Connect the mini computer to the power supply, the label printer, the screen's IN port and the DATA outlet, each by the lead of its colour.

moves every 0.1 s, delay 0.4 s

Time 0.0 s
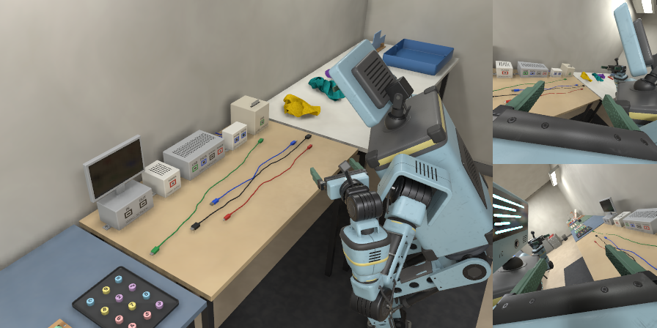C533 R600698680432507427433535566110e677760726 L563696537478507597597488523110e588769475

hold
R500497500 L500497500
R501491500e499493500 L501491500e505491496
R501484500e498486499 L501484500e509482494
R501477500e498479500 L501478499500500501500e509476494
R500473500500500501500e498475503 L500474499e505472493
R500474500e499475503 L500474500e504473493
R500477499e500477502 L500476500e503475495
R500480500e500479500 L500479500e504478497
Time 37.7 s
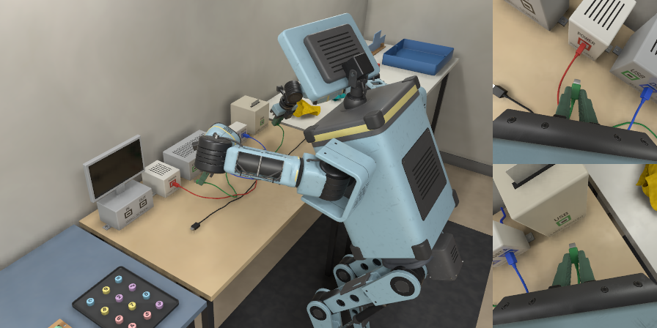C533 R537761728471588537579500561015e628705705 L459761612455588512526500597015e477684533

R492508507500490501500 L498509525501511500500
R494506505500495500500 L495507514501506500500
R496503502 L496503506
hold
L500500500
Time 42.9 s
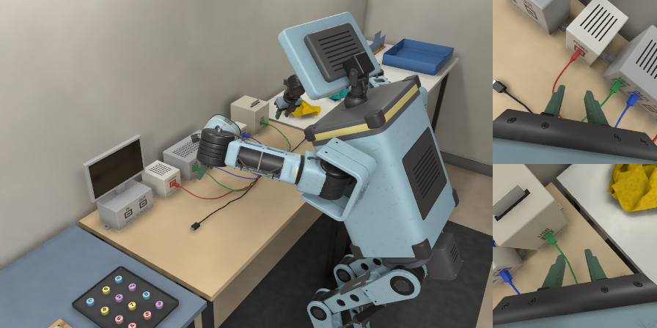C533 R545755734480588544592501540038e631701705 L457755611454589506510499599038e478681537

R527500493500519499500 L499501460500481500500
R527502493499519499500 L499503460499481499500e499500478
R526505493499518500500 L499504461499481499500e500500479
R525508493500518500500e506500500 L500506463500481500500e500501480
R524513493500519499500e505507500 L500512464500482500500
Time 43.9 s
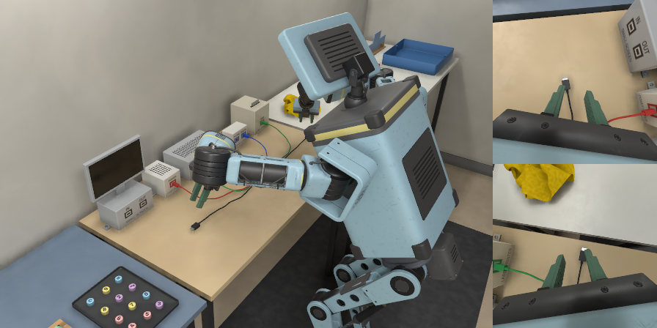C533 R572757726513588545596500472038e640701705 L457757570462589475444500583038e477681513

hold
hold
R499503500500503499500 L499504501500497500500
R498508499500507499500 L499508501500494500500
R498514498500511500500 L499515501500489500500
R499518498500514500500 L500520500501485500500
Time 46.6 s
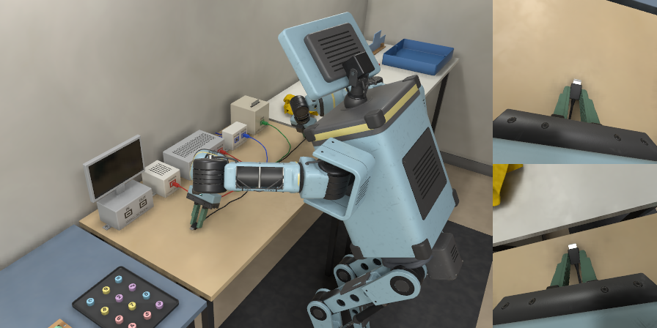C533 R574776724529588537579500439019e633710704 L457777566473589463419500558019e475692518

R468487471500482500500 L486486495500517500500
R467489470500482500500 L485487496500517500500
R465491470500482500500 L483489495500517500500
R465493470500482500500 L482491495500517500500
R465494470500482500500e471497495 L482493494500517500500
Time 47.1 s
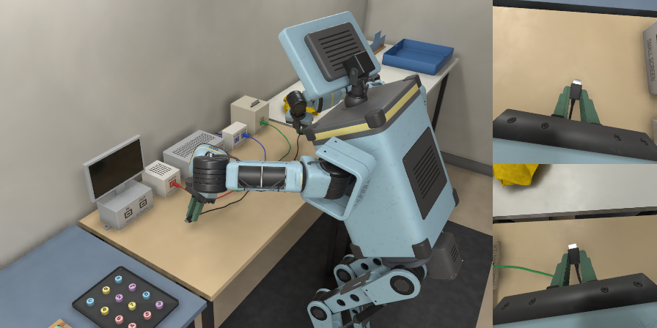C533 R563766715519589542591500459019e627707704 L453767565465589470435500576019e476687511

R465495470500482500500e471496494 L481494495500517500500e504496483
R465496470499482500500e471497492 L481495495500517500500e505496484
R465497470499482501500 L480496496500517500500
R464499470500481501500 L481499496500517500500e504506483
R464499470500481500500 L480499496500517500500e504510483
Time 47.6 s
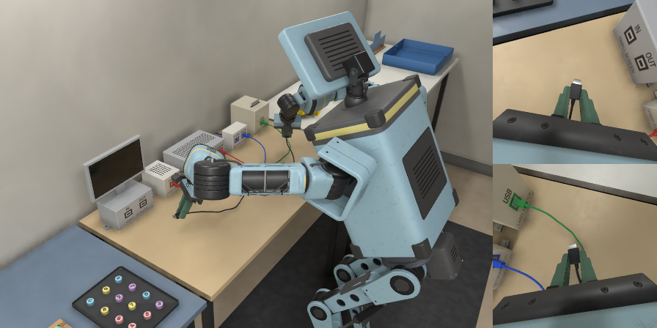C533 R545761699504588546600499492019e613707702 L444762562458589483462500593019e478685501

R464500470500482500500 L480500496500517500500
R463500470500482501500 L480501497500517500500
R463501471500482501500 L480501499500517500500
R463502471500482500500 L481503499500517500500
R462503472500481500500e475499482 L480504499500518500500
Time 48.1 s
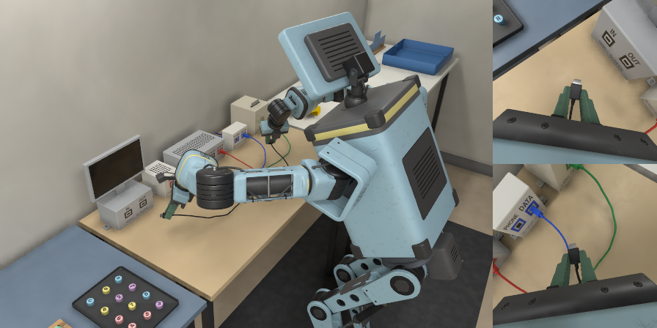C533 R525760683489589545597499526019e597706697 L433760559455589497493500600019e480686492

R462504472500481501500e475497481 L481505500500518500500
R461505474500482501500 L481506502500517500500
R462508477500482500500 L483508503500517500500
R463509482499483500500 L482508505500517500500
R467510488499486501500 L483508506500516500500
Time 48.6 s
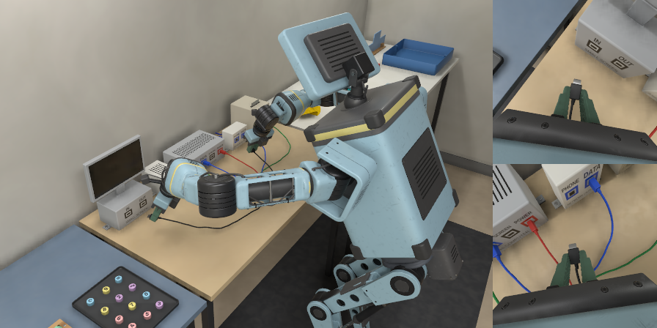C533 R507760669476589539584499553019e583707688 L423761558455589510522500598019e482688488

R476509495500491501500 L487508507500511500500
R485507500 L491506506500506500500
R494504502500499500500 L496503503
hold
L500500500
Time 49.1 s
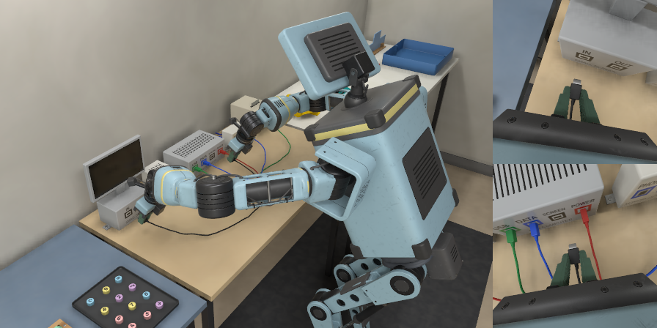C533 R485765657464589528561500579019e572708678 L412765560462589525553500585019e480691491

hold
R499500501
R494500503 L497500503
R489500505500501501500 L493499505501500500500
R485500508500502501500 L491499507
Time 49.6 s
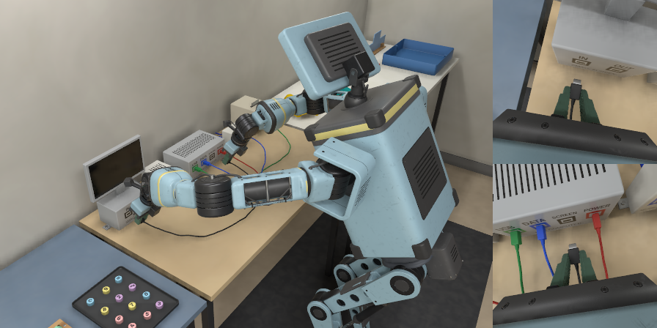C533 R481767658463589527558500581019e570709676 L410767562463589527558500582019e479692494

R484500511 L490499508
R485500510 L491500508
R488500509 L491500506
R490500506 L492500505
R492500506 L492500505
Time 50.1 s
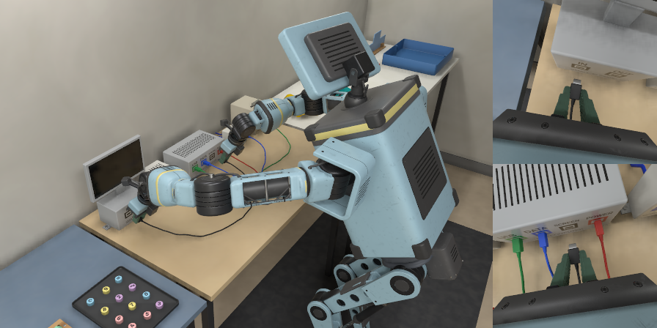C533 R477767660462588528559500580019e568709674 L407767563463589527558499582019e479693497

R492500505501500501500 L493500505501500501500
R491500506 L492500506
R489500508 L489500508
R488500509 L488500509
R489500507501500502500 L489500508502499502500
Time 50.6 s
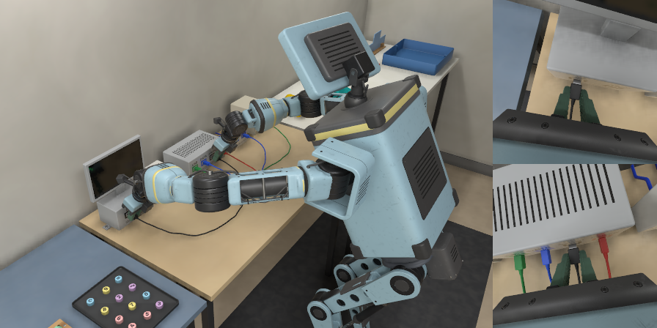C533 R471767664463589528560500580019e565709669 L403767567463589527558499582019e477694502

R489500507502500504500 L489500508502500503500
L489500508503500504500
R489500507502500505500 L490500507e500497501
R492500505502500504500 L493500505502500503500
R496500503501500502500 L496500503500500501500
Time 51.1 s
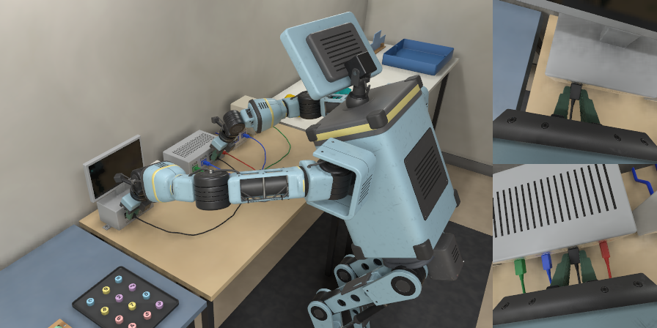C533 R470767665464589528560500580019e563710666 L402767568464589527557498582019e477696506

R498499501500500501500 L499500501500500500500
R500499500500500500500 L500500500500500500500
L500500500
hold
hold
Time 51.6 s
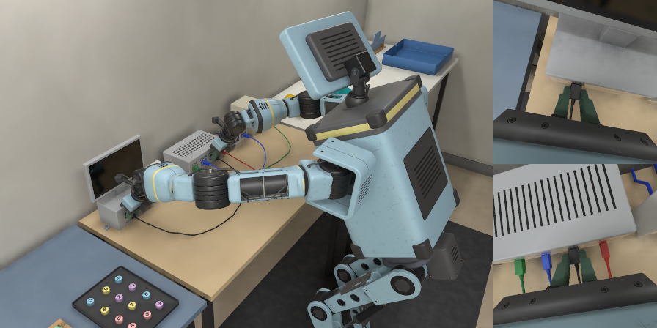C533 R470767665463588528560500580019e564709668 L402767568462588528557499582019e477694505

R500499500500500500515 L500500500500500500515
hold
hold
hold
R501498499 L501497499
R504493498 L504492498
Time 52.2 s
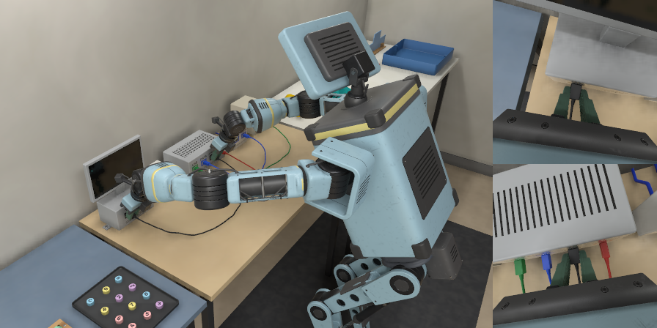C533 R470767665463588528560500580019e564709668 L402767568462588528557499582019e477694504

R509484494 L509483494
R516474490 L515474488
R522467485500500500540e511481518 L521467484500500500540
R528465481500500500540e511479518 L527465480500500499540
R530467480500500500540 L530466479500500499540
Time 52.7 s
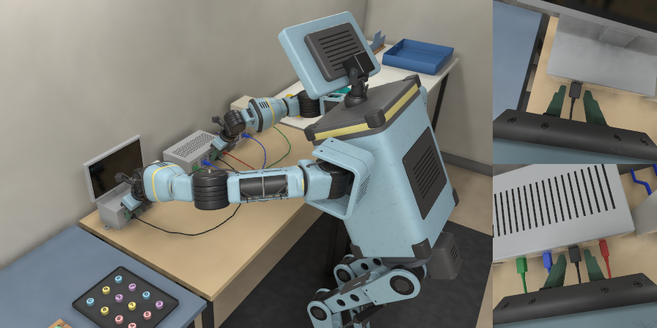C533 R470766665463589528560500580034e564709669 L402766568462588528557499582034e477693503

R530470480500500500540e507491509 L529470479500500500540e517490465
R525477483499500499540e508488509 L524478483500500500540
R517486489 L516486488
R509494495 L509494493
R503497497
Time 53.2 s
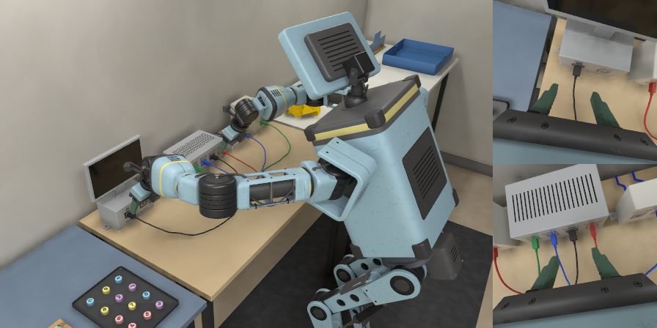C533 R482749656462588528560500580069e570700678 L414749559463589528557499582069e483686485

hold
hold
hold
hold
hold
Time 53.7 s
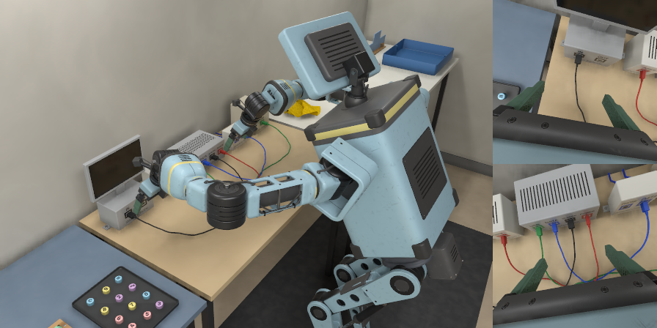C533 R490742651463589528560500580109e572696680 L422742553462588528557499582109e488686476

hold
hold
hold
hold
hold
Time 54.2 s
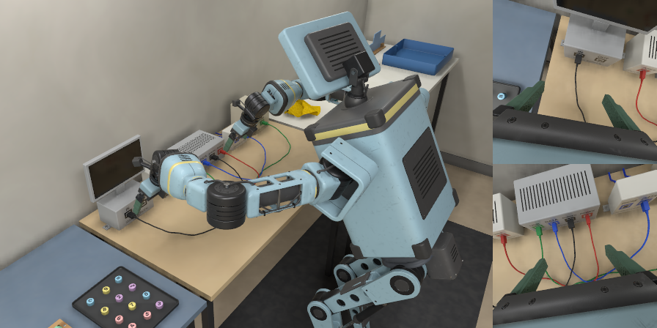C533 R490742651463589527560500580109e572696680 L422742553463589528557499582109e488685477

hold
hold
hold
hold
hold
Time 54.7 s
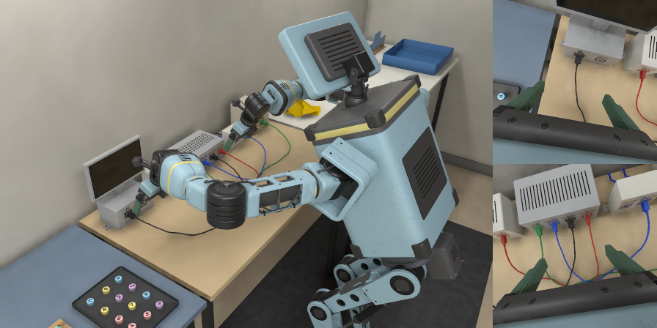C533 R490742651463589527560500580109e572696680 L422742553463589528557499582109e488685477

done
